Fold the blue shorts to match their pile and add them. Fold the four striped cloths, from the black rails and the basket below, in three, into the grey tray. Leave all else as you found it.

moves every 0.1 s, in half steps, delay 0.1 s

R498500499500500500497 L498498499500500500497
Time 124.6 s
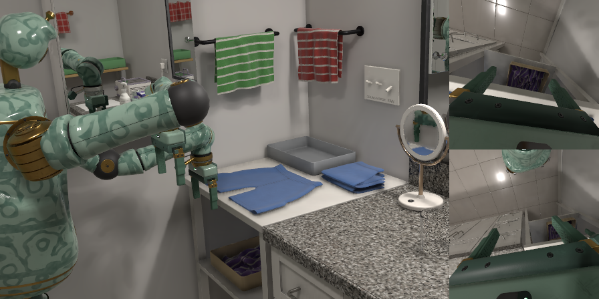C516 R456618594500600500452500588110e475555525 L471663665500600501451499587110e403619641

R503500499501502498500 L498496495501502498500
R510500496500508494495 L498494488502504494493
R520500493501512492500 L496490479503506488500e477532488
R527500492502516490494 L495484470505508483494e468542489
R532500492502520486500 L493482465506510481500e465542490
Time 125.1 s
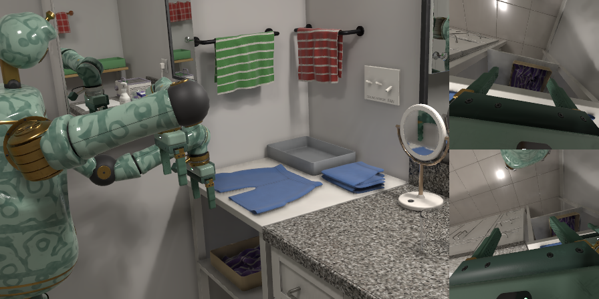C516 R459619593504600500458501591095e475555524 L471661661507600502455501589095e401623639

R535500489502522484493 L493480460506512481493e464540494
R538500488502522484500 L494480458504512480500e464536494
R538502488501522483494 L494480458504512480494
R537502489501524483500 L493480460507512479500
R537500489503524482493 L493480460507512479494
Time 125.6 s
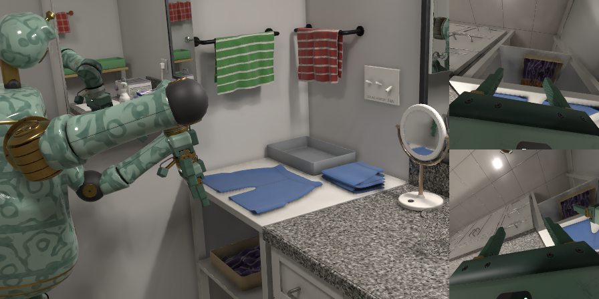C516 R470619590519598499478505597083e475553521 L469656650526596506465503594083e391633636

R538500488503522482500 L494480458505514478500
R538500488502522484494 L494478458505514478493
R538500488501522483500 L494478458507512479500
R538500488501524483494 L492478458505512478494
R536500487502524484500 L491478459504512480500
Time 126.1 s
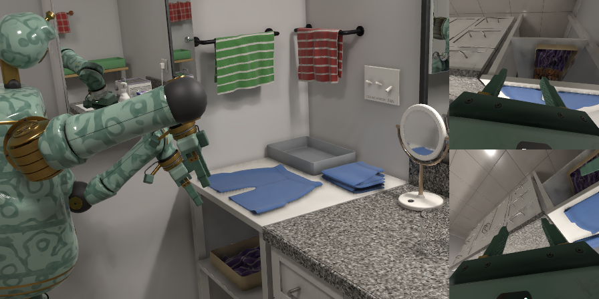C516 R479619587533594496499505600070e475552520 L468651640545589508477503597070e381640634

R535500489502522484494 L494478458506512481494
R535500489502520484500 L494480458506512481500
R533500488502520484497 L493480460504512480500
R528498490501518487500 L494482467503510482500
R520498493499512491500 L495486476503506488500
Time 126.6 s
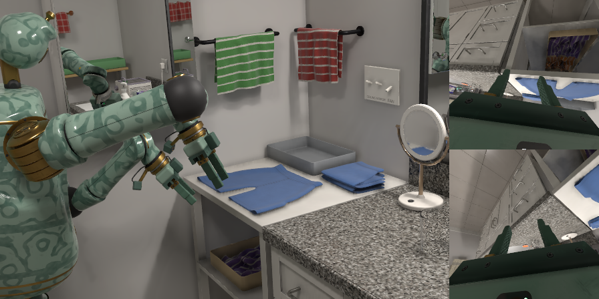C516 R490620583546588489522501598055e474552521 L466645627563577506490501599058e374645634

R512500496500508494500 L497492486501504492500
R503500497 L499498493501502498497
hold
L500498500
hold
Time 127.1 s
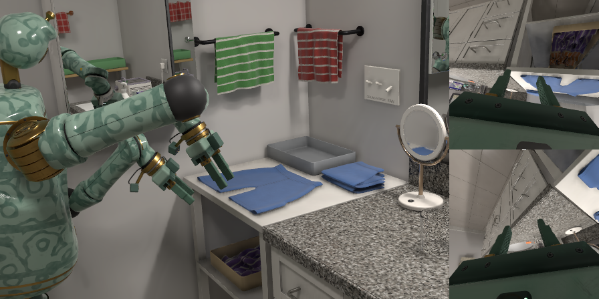C516 R492620583548587487527500596055e474552521 L465644625566575505492500600055e372645635

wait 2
B501499502
B503496507
B506491513
B509487519
B512482526
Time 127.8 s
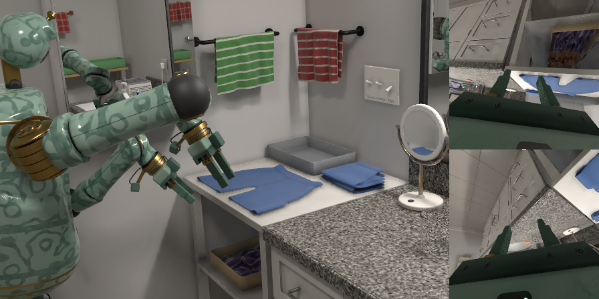C516 R494620585549587488525500597055e478552523 L466643626566575507490500600055e372645634

B515478532
B518476537
B521472543
B523469547
B524467551
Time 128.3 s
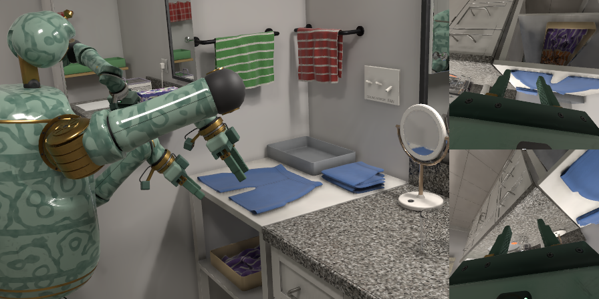C516 R505620596550587494512500599055e497552533 L472643634565575515477500597055e378645630

B526465554
B528462557
B529461559
B530461561
B530461561
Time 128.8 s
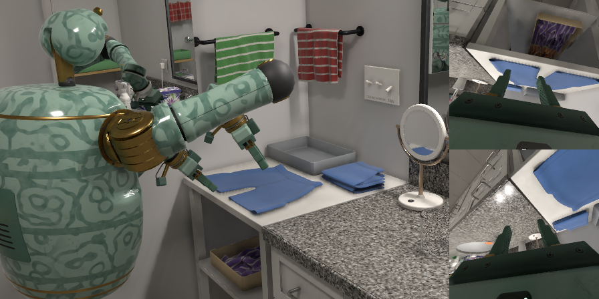C516 R519620618550587505491500600055e524552554 L479644648560575528457500590055e387645624

B530460561
B529461559
B528462558
B527464555
B526465553
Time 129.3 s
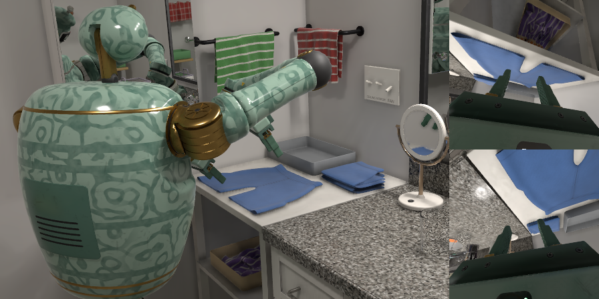C516 R528620645547587516468500595055e548552584 L482644664552575541438500578055e399645621

B524468549
B522470545
B519474539
B516477534
B513481529
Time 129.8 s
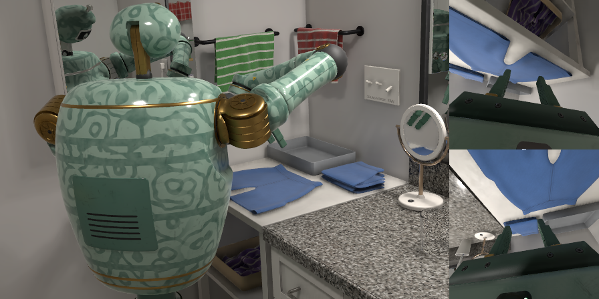C516 R531620665544587523453500588055e561552610 L483644677544575549426500567055e408645620

B510485523
B508489516
B505494509
hold
hold
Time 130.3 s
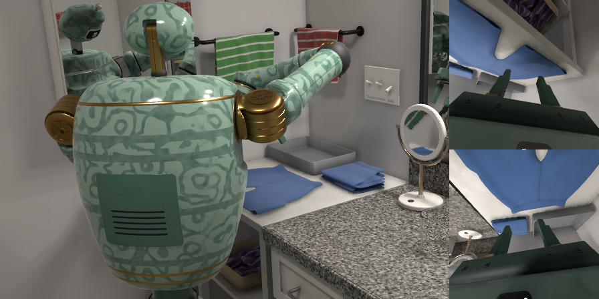C516 R532620676542587527445500584055e566552623 L482644684540575553420500560055e413645620

hold
hold
hold
hold
R499506513 L498502504
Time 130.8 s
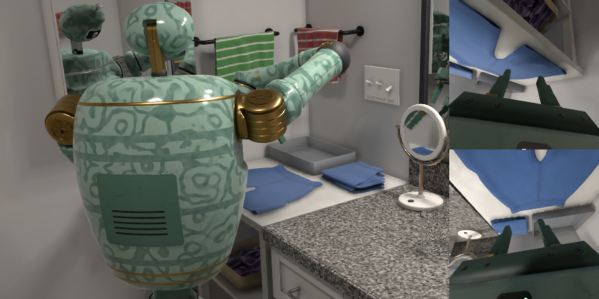C516 R531620676542587528445500583055e566552623 L482644684540575553420500560055e413645620

R498514530 L496506509
R498524547499500502500 L493512517500502500500
R498532558499498502497 L493514523
R499536565499498502500 L492514529501502498500
R499540569 L489516532500504500497
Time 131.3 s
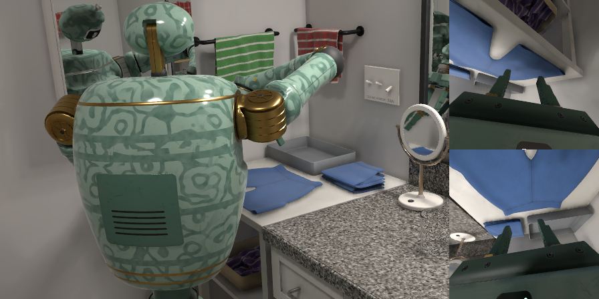C516 R531625686541587527445500583053e562556627 L481646687540575553420500560055e410645622

R499544571499498502500 L487516536
R501546572 L488516538501502498500
R501544570501498503500 L488516538501502498500
R501546570 L487516542
R502548568 L485514546502502501500
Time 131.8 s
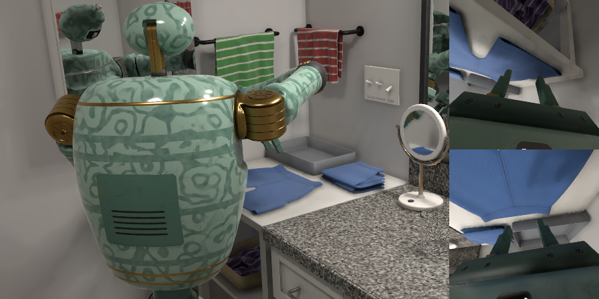C516 R532637705539588526444501583052e551567636 L477651698542575552422500562052e405643627

R502550568 L485516548
R503546562 L486514548
R503544555502500501500 L485512546
R503536545 L488508538
R502528531 L490506528
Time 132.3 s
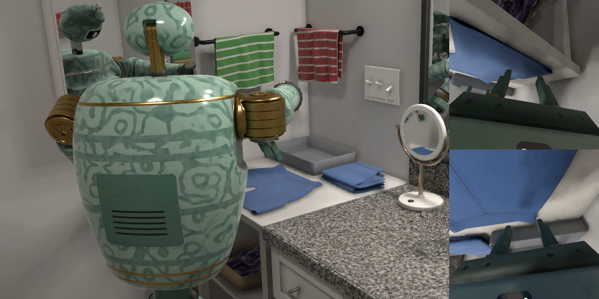C516 R533650723539588526444500583052e534581643 L474655711542574552422500563052e402640634

R502514516 L494502515
hold
L501498498
R500498500500500500500
hold
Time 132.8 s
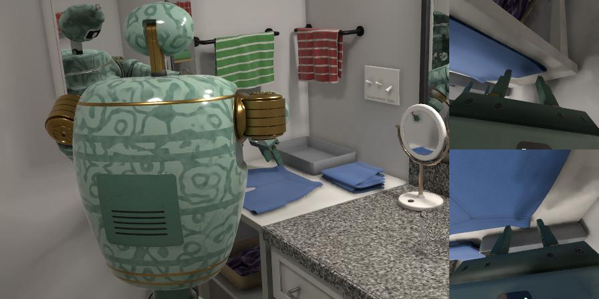C516 R533654727539588527444500583052e525586644 L472656715542574552422500563052e402638636

hold
hold
hold
R501498498
L501498498
hold
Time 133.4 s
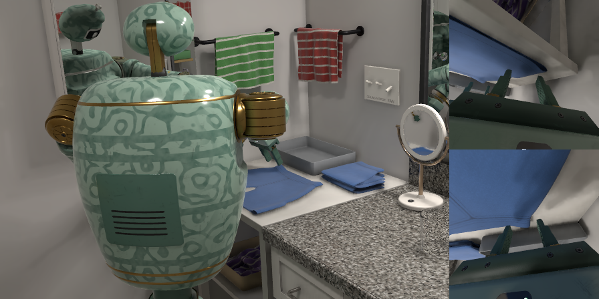C516 R533654727539588526444500583052e525587644 L472656715542574552422500563052e402638636

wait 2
R502500501 L498498504
R505504504 L499498508
R504510506 L499500508
R503514503 L500504506
R502518501 L499508502
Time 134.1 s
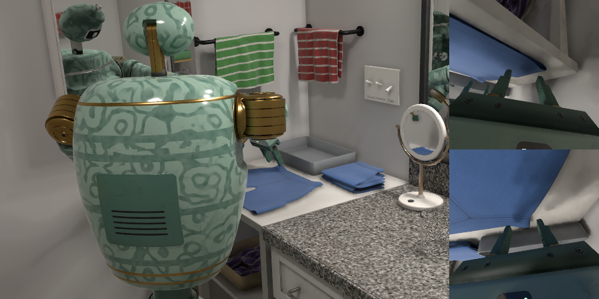C516 R534655728539588526444500583052e522588644 L472656716542574552422500563052e402638637

R500518500 L500512500
R499516497 L498514499
R499510497 L498512499
hold
R501500498500500500497 L501500498
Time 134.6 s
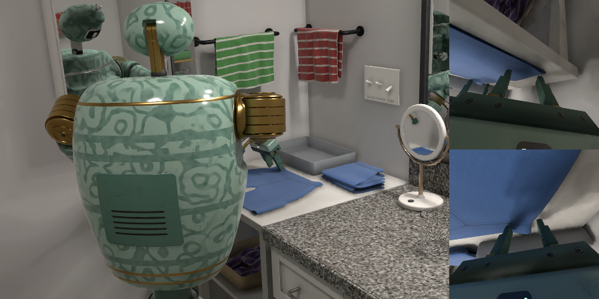C516 R534660728539588526444500583052e515593643 L472659717542574552422500563052e402638637

hold
hold
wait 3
R501500498 L500500500
R501502498 L500502500
hold
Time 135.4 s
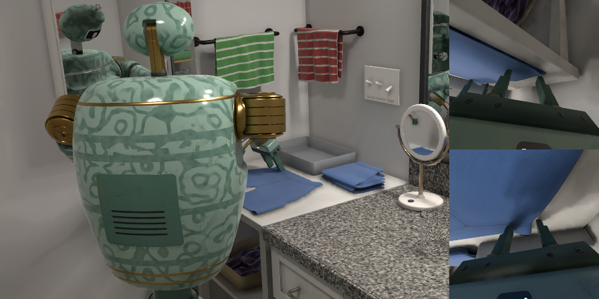C516 R534660728539588526444500583049e516593643 L472659717542574552422500563052e402638637

hold
L499500497
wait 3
L500500500
L500502500
hold
hold
R501500498500500500497 L501502498500500500496
R501502498500500500493 L503502497500500500490
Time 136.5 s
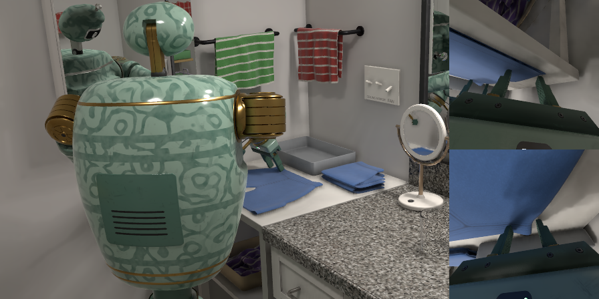C516 R534660728539588526444500583049e516593643 L472660717542574552422500563052e402638636

R503502499 L504500495
R503502497500500500495 L504500495498500499497
R504500495 L506500496
R505500493500500500495 L506500496500500500495
R505500493 L507500494
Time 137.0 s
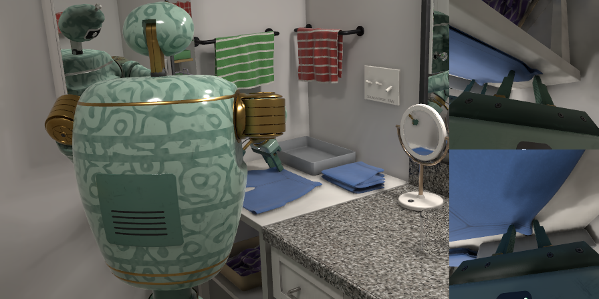C516 R535660727539588526444500583037e520592643 L473660716542574552422501563039e402638636

R504500495500500500496 L504500495500500500495
R504500495 L504500495
R502500494500500500495 L504500495500500500495
R502500494 L504500495
R504500495500500500496 L504500495499500502495
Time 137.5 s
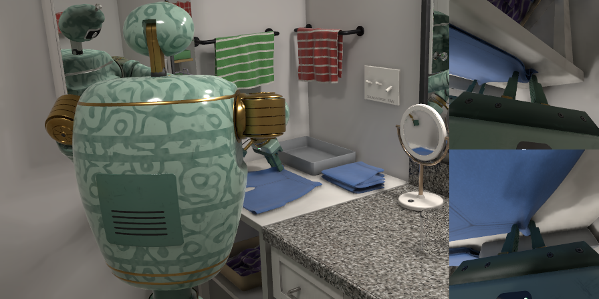C516 R536660726539588526444500583023e525590643 L475660715542574552422500562024e403639636

R504500495 L504500495
R504500495500500500495 L503500497500500500496
R504500495 L504500495
R504500495500500500496 L504500495500500500495
R504500495 L504500495
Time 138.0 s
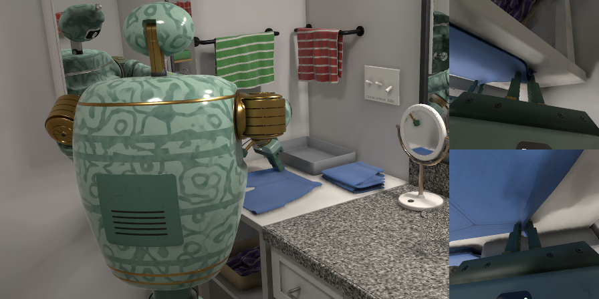C516 R536660725539588526444500583014e529589643 L476660714542574552422500562015e404639635

R504500495500500500497 L503502497500500500497
R504500495 L503500497
R503502497 L503500497
R503502497500500500497
hold
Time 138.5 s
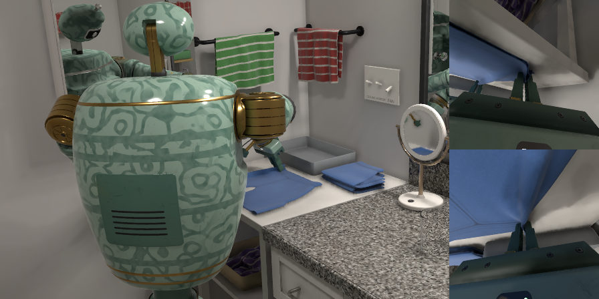C516 R537660724539588527444500583007e531588642 L477660713542574552422500562006e404639635

hold
L500502500499500502495
hold
hold
L498500499
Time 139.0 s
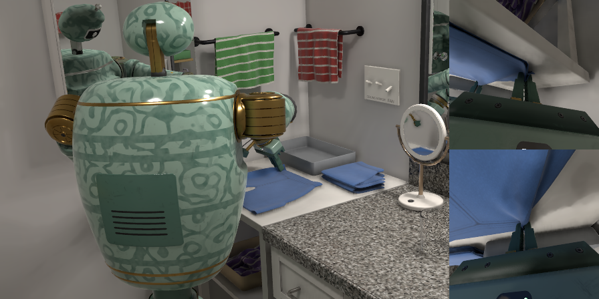C516 R537660723539588527444500583005e532588642 L477660713542574552422500562004e405639635

hold
hold
L498502499500500500500
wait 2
R501498498 L502494494
R504492495 L505484489
R508486492 L508476482
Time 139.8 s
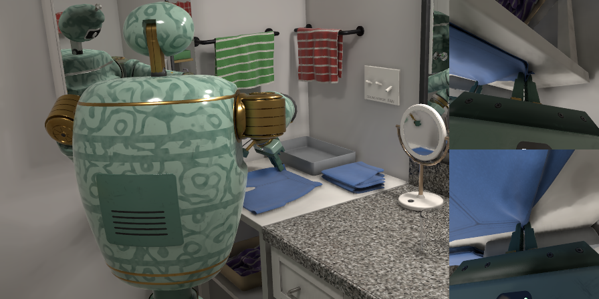C516 R537660723539588526444500583005e532588642 L477660713542574552422500562004e405639635

R506480490 L510472476500502500500
R507478488 L515470469
R508480486 L518472466500504500500
R508482486 L520474463
R509484484 L521474461500504500500
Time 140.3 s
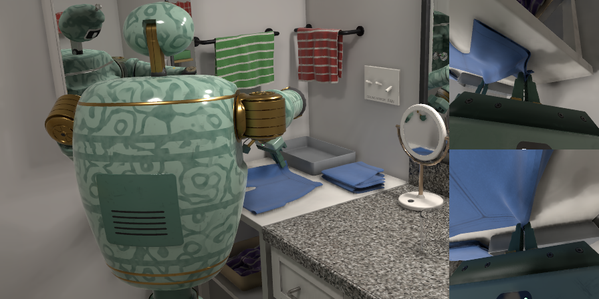C516 R539656721539588527444500583005e539583641 L481653706543574551423500564004e407640633

R510482482501500503500 L519470465499508502500
R508480482503502503500 L520466467499510502500
R509482484504502506500 L518464466499512502500
R509480484504502506500 L518462468497514501500
R510482482504504506500 L518462468497514501500e516490509
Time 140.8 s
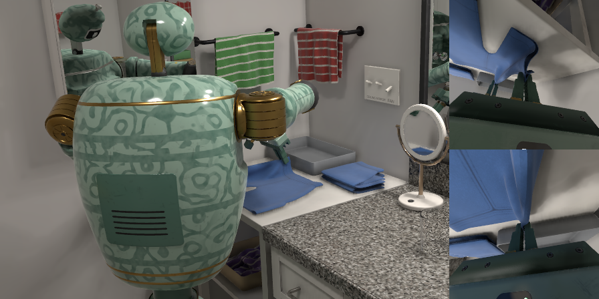C516 R541651716537589528445497583005e548578638 L486644696546575548428500569004e412640631

R510482480504504506500 L517464470498514504500
R510484480504502506500 L518468468498514504500
R512486481505502504500 L518472466500514504500
R512488481507504505500 L516476468504512506500
R510490480506504507500 L516478468506514507500
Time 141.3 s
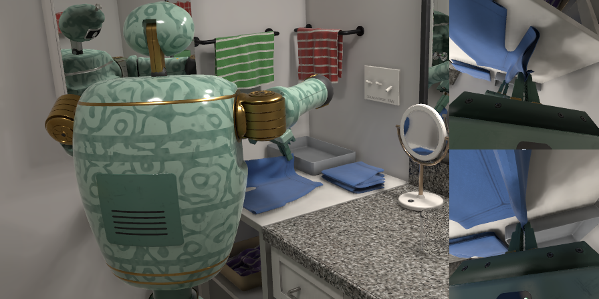C516 R544647711533589531447490584005e557575633 L491635688550577541438499578004e417638632

R510492480506504507500 L518480466507514509500
R512492481508504506500 L519484465507514509500
R513494479508504506500 L519488465507514509500
R513496479508504506500 L517492464508514508500
R513500479508504506500 L518496462508514506500
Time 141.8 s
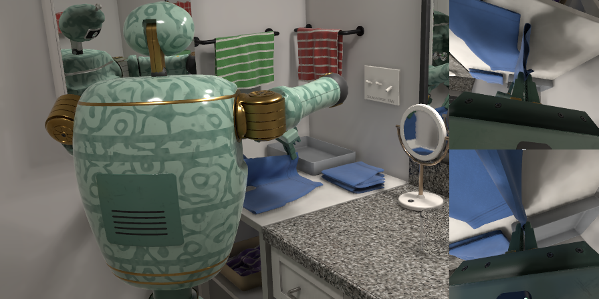C516 R547645706529589536451481585005e566573627 L496631679549578539449489585004e422637631

R512502481508504506500e529514473 L518504462508514506500
R512504481508504506500 L519510460508514506500
R513506479508504506500 L519514460509514504500
R512508481510502506500 L519516460509514504500
R512510481510502506500 L520518458509516504500
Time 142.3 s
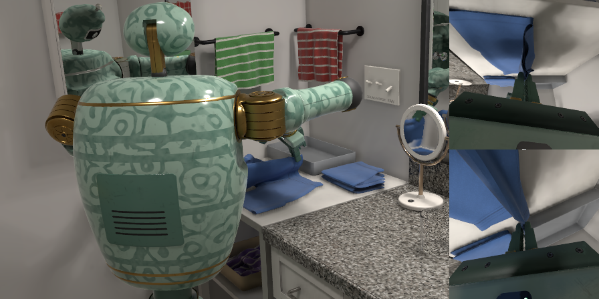C516 R550645700525587542455472585005e574576619 L502633669550577540461479590004e422638629

R514510482510504506500 L519522460509514504500
R512510481508504506500 L516524461509514504500
R511510483508504506500 L515522463509512504500
R511510485508504506500 L515522465507508503500
R511512485507504505490 L515526465506506502500
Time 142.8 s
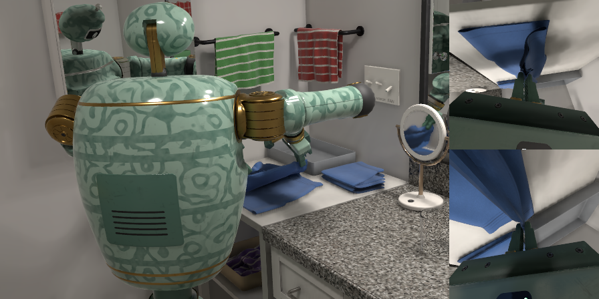C516 R553648695520585549460462583005e580579611 L507638658553575541473469591004e420640628

R511514485507502503500 L514530467507506503500
R511514485507504503500 L514534467507506503500
R512514488508504506500 L514534467506506502500
R511516489508504506500 L510534470506506502500
R508516490507502503500 L510534472506506502500
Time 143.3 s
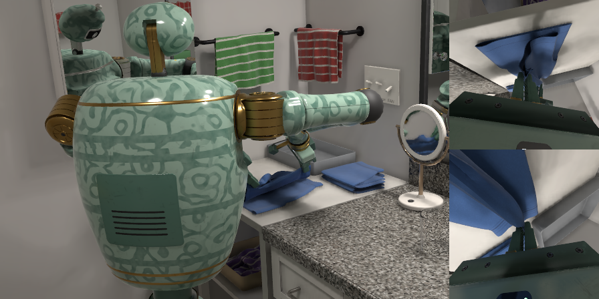C516 R555652691518583553464455582005e583582605 L512647650553573543479462590004e419641625

R509512493506502502500 L507528477504504502500
R508508497504502502500 L505520483502504501500
L500512489501502503500
R503500503503502499500
hold
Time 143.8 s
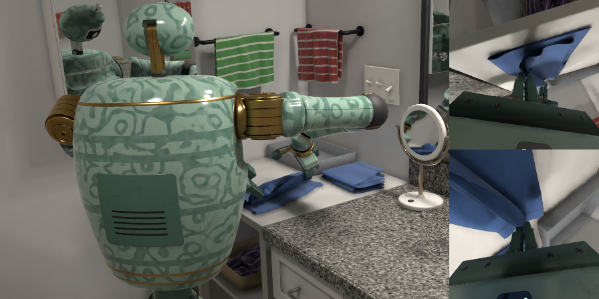C516 R556655688516581556466451580005e585584601 L514653646554571545482457589004e418642624

hold
R503496508 L493492501496498500500
R502492512499500497500 L490484509494496500500
R498488516498498495500 L484478517494494500500
R495486517496498494500 L479474524492492499500e500496506
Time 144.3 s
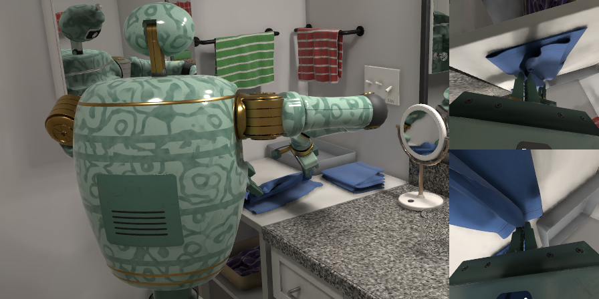C516 R556654689516581556466451581005e584584602 L513652647554571545481459589004e418642624

R494484519496498494500 L478468528489492500500
R495484522496498494500 L476466531491490501500
R493486521494498493500 L475466533492490499500
R493486521494498493500 L475466533490490498500
R493486523494498493500 L474464537490488498500
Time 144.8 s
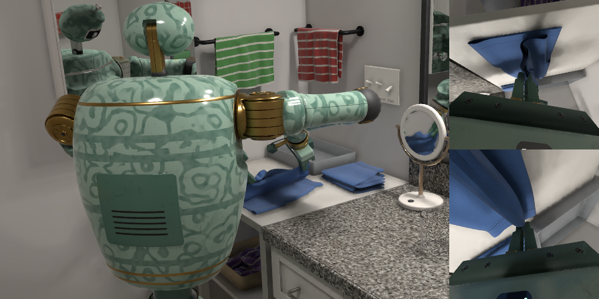C516 R553650693518583552462457582005e581581608 L508643655552574544473466590004e418641626

R493486523496498494500 L472464540490486498500
R493486523496498494500 L469462543490486498500
R490486524494496493500 L467460547488486497500
R493488523494496493500 L468462545488486497500
R494488519494498493500 L473468539490486498500
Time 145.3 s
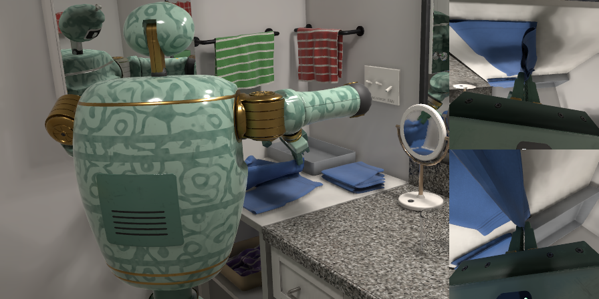C516 R550647699520585548457463583005e577578615 L501633666550576542462475589004e422639627

R496492514496498494500 L480478526494486500500
R501498507 L486490512496490500500
R507504499503502499500 L496508494503496503500
R512508492507504503500 L506524481510500506500
R514514486509504504500 L513536469512502507500
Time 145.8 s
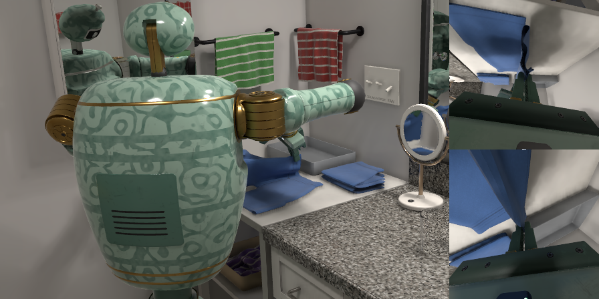C516 R549645701521586546455467583005e575577618 L498629672547577543454479586004e424638627

R517516481509504504500 L516544461512504507500
R517516481508506506500 L515546459511504509500
R516516483508506506500 L514542460510504508500e485508494
R515518485507504503500 L515540463510504506500
R513516484506504502500 L515538463508504506500
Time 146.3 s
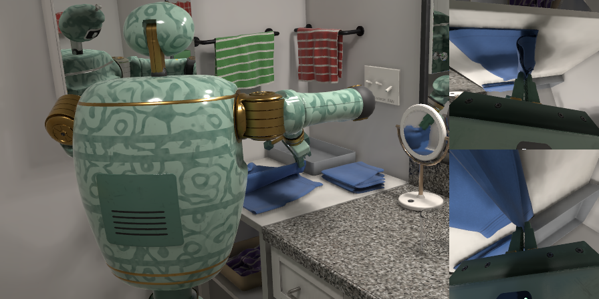C516 R552649696519583552461458582005e580580611 L502641663544574551459466584004e419641626

R513516484505504504500 L515538463508504506500
R514516486507504505500 L515536463508504506500
R514516488506504502500 L513534464507504505500
R511512489506504502500 L512530466507502505500
R512510492506504502500 L509524473505502504500
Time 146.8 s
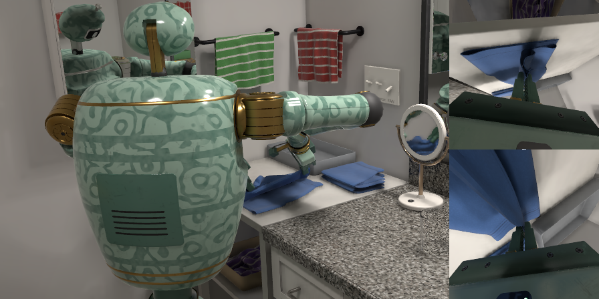C516 R554654692516582555464453581005e583584605 L508650654543571556463457582004e418642623

R510508496504504502500 L505518478503502503500
L501510487
L497504492
hold
L495502496
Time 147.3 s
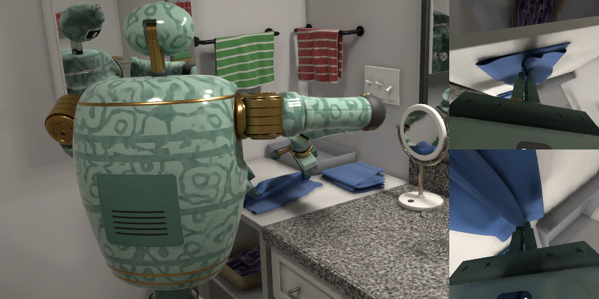C516 R555656690516581556467451580005e584585603 L510654650543569558465453581004e419643622

L495502496499500502510
R507498503499502497500 L495502496496500500503
R506500500495502496510 L497500497492498499500
R502500496492500494508 L499500497490498498508
R502498494488500493514 L502498494489500495517
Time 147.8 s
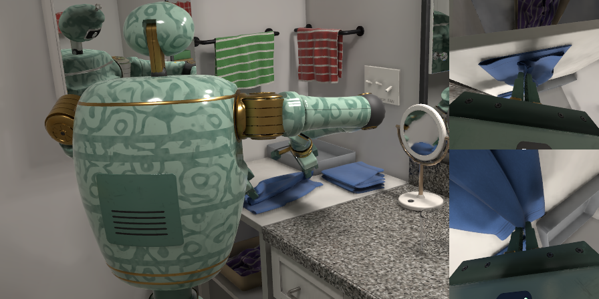C516 R556656690518582554466453582013e584584604 L509655649543571556465456583007e419643621

R502496494486500492500 L503496493487500495500
R503496493484500491514 L503498493485500494510
R504496491484500491500 L504498491483500493500
R505496489484500491506 L505496489485500494506
R505496487484500491500 L507496488485500494500e504500500
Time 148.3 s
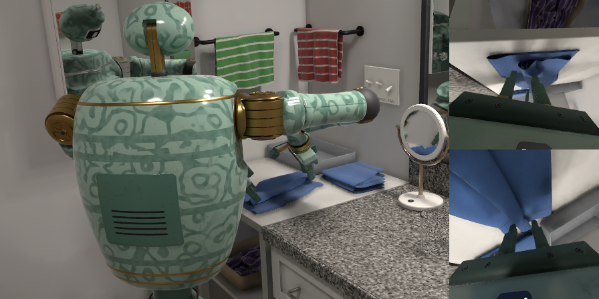C516 R557655688524587543463468587037e581581608 L510654647547575546462470588038e419644620

R506496485484500491504 L509496484484500496503
R510494482484500491500 L511496479486500496500
R513494475483500493503 L514496471486500496503e512496496
R513492473483500493500 L516496472486500498500e513492505
R513494473483500493500 L514494478486500498500e513492505
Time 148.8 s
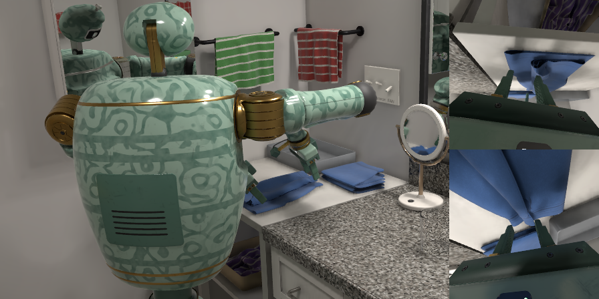C516 R560654683531591529461484591044e580578611 L514653641550579535461484591043e421643618

R512490477487498495500 L509492484487500499500e510494506
R507486479490494498503 L504488491492502499503e508492512
R504478480493494501500 L505482493492502499500e508490516
R502472479493494501500 L504476495492502499500e510488517
R498466480494494500500 L503472497494502500500e512484522
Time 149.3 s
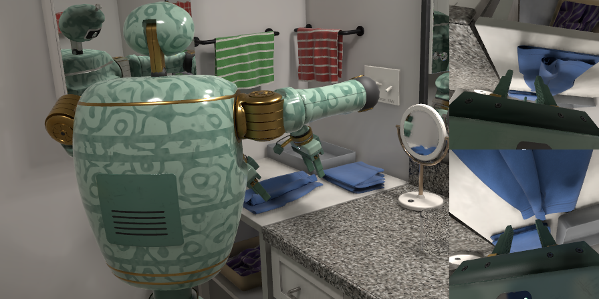C516 R562650677532592521457494590047e581574609 L516650638551582527462494592046e424641621

R494462478494494500500 L505470498494502500503e512482529
R493460480493494501500 L505468498494502500500e516484520
R494460482493494501503 L503466499494502500500e518488508
R494466484496496500500 L503472499496502500500e514488508
R494476489496496500500 L503478499497502501500e509486515
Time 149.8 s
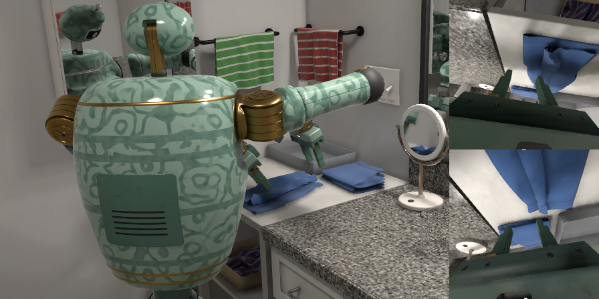C516 R561639672530594518452499588050e583568605 L517642638552583521463499593049e428637626

R496486494
hold
hold
hold
R500500500
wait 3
R498498499501506503500 L498498499500502500500
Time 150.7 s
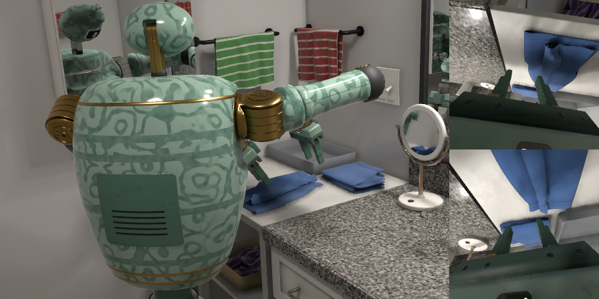C516 R560637671530594516451500587050e584566604 L517640638552583520464500593049e429635628

R496498498502514505503 L500498500500506500503
R494500498502520505500 L500498500501508498500
R493500497503522508505 L497500501501510498500
R490500498502526510500 L497500501500512500500
R492500499502530512500 L498498504500512500503
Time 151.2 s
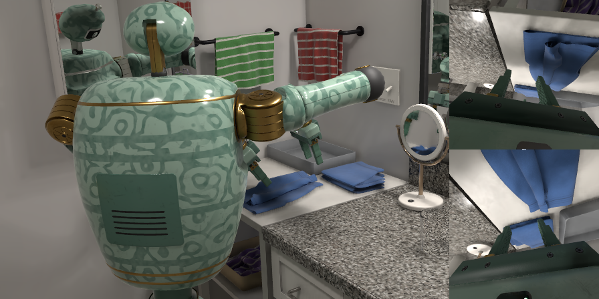C516 R559637670527595514463496593055e583567605 L517640638554583517469500595052e428635629

R491500501504530512500 L498500506500512500500
R491500501504530510505 L496500505500512500500
R488500502504530510500 L494500508500512500500
R488500504502528512500 L495500511501514498500
R489500506502528512500 L495500511501514498500
